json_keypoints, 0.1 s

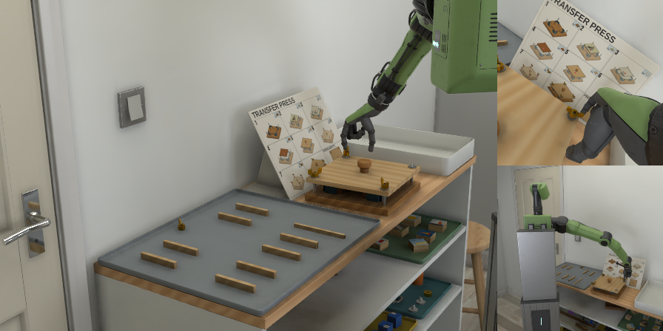R 112 -717 103, -3 9 -100, 80 -60 -8, 43, tips 15 8 124, 15 89 125, 7 43 74, -10 40 66. Base. Camera 631 1408 766, -8 -95 -31, -100 9 -2
{"arm": {"points": [116.2, -727.4, 222.6, 86.9, -697.6, 105.8, 137.5, -735.5, 100.6], "thumb": [15.0, 8.0, 124.5], "index": [14.9, 89.5, 125.4], "middle": [6.5, 43.5, 73.7], "ring": [-10.2, 40.4, 66.3]}, "base": [0.0, 0.0, 0.000]}

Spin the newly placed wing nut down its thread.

{"arm": {"points": [108.4, -724.1, 223.0, 76.8, -692.6, 107.3, 127.0, -728.4, 100.5], "thumb": [14.9, 8.2, 124.5], "index": [13.9, 86.4, 125.4], "middle": [6.5, 43.9, 73.4], "ring": [-9.5, 40.4, 66.0]}}
